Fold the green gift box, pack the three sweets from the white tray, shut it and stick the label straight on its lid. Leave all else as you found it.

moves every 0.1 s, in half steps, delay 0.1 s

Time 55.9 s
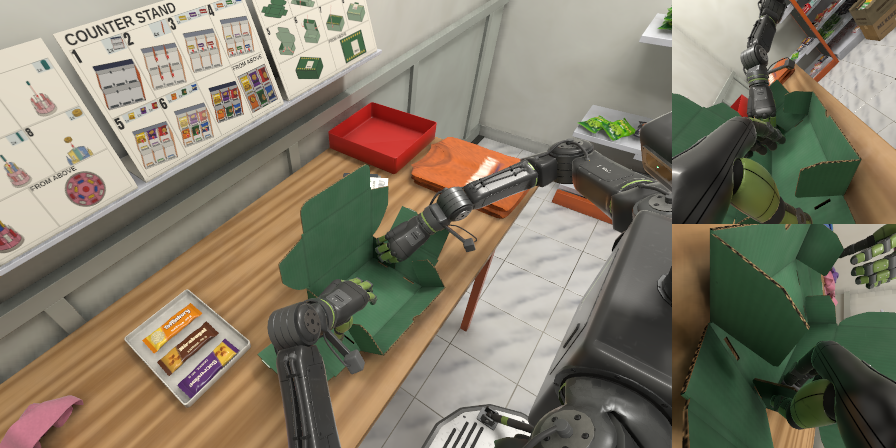C545 R521695415453578541435500424000t517541624i518554625m505553625r488552620l473550609e630643438 L500675353509594533435531431087t514504624i521402625m504402626r487402622l473403606e497665256

Rt506523490i502485494l499499500 L489516404534500488500
L492510438523500493500
L497504478508500498500
hold
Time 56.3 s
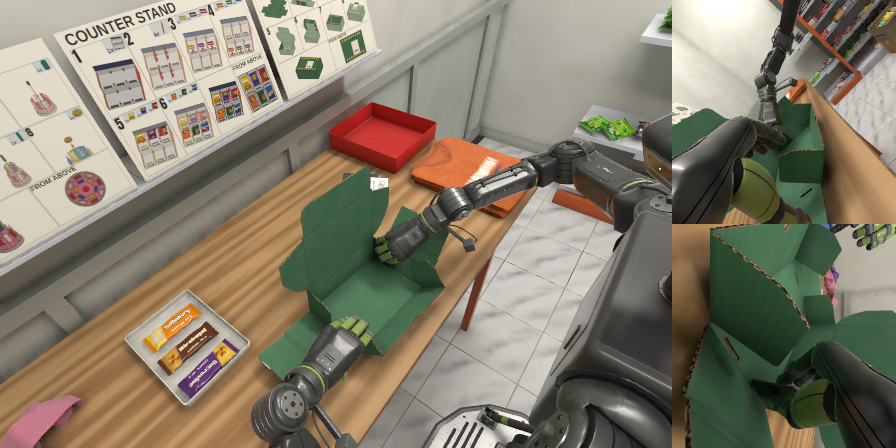C545 R521694415453578541435500424000t518541624i522553626m505553625r488552620l473550609e629643438 L498677339514586549437546437087t514504624i521402625m504402626r487402622l473403606e505665239

Rt504524489i497485493r500499500
hold
hold
Rt503523489l501498499
L502500502
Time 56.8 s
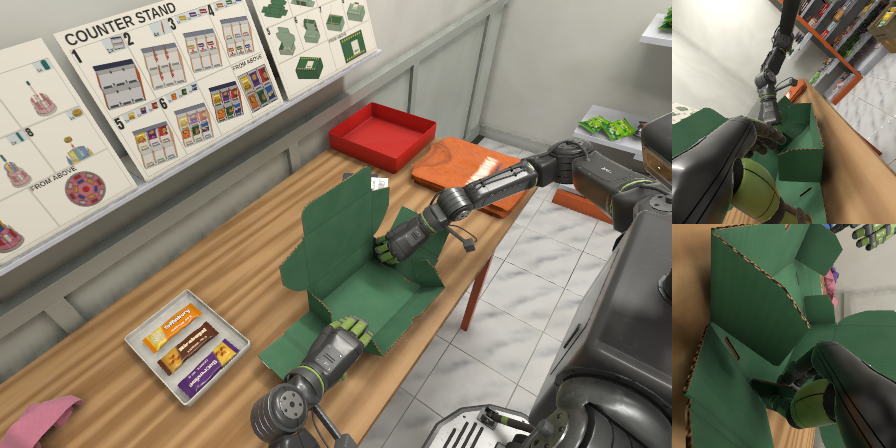C545 R521695415453578541435500424000t517541624i521553625m505553625r487552621l472550609e629643438 L498678340514586548437546437087t514504624i521402625m504402626r487402622l473403606e506665239

hold
L502500502
hold
hold
Lt503499500i500498500
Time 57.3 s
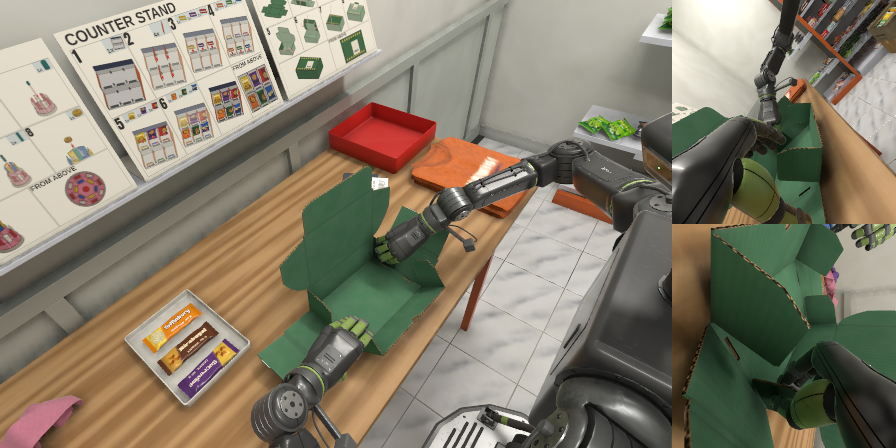C545 R521695415453578541435500424000t517541624i521553626m505553625r487552621l472550609e629643438 L498678340514586548437546437087t514504624i521402625m504402626r487402622l473403606e506666239

Lt527484501i501487496m500493500r500498500
Rt502523490r501498499l502498499 Lt552456491i502474488m500479498r499486497l498496498
Lt554431472i504465479m500461488r498476493l494488493
Lt524419456i504470478m501457479r496462480l490482487
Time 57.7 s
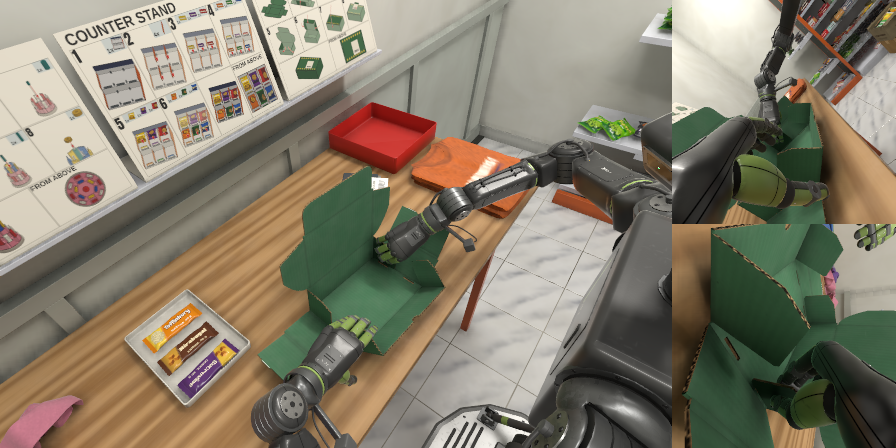C545 R521695415453578541435500424000t517541624i521553625m505553625r488552621l473550609e629643438 L498678340514586548437546437077t557477622i523382618m504386625r487392620l472402606e506666239

Lt489433459m501473484r496474484l489477480
Rr500499500l501499499 Lt478461475i502492491m500488490r498487490l493485487
Lt485485491m500494494r499492493
Lt493495498r499493494l499497496
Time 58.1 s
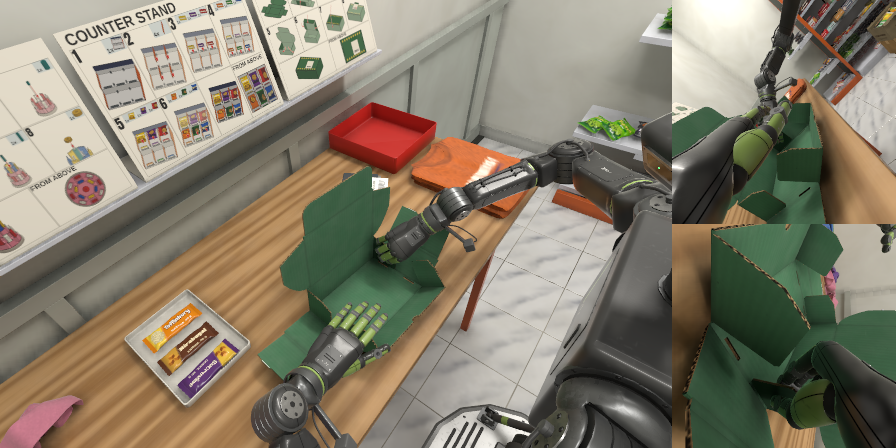C545 R521695415453578541435500424000t517541624i521553625m505553625r488552621l473550609e629643438 L498678340514586548437546437029t560399576i527358598m504351606r483361603l461380589e506666239

Lt497498499i500499499l500500499
L498514502t498499500m500499499r500499498l499498497
L492550508502504502500t501501500r500498498
L484580512502506502500t501500500
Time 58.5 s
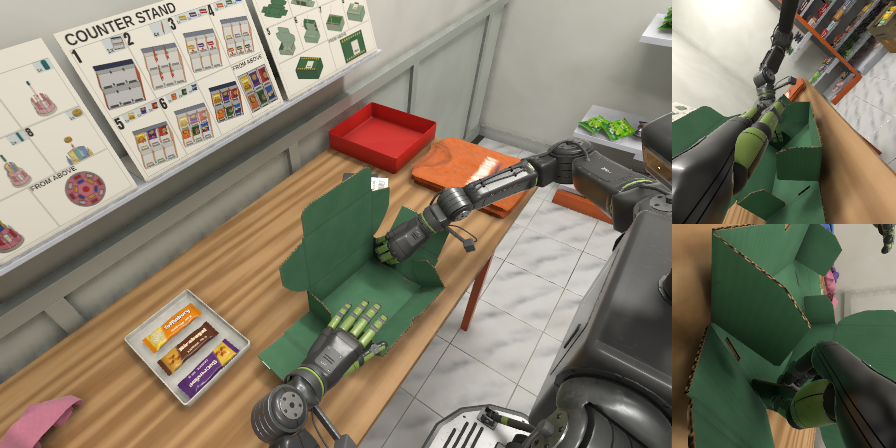C545 R521695415453578541435500424000t517541624i521553625m505553625r488553621l473550608e629643438 L498681340514586548437546437029t556396575i527357596m504347602r482356599l460378586e506666239

L482590512503506503500t500500499r500499498
Rt501523490l502499500 L483580514503506503500t499499500r500498498
L481556516
L482534518498500500500r500500499
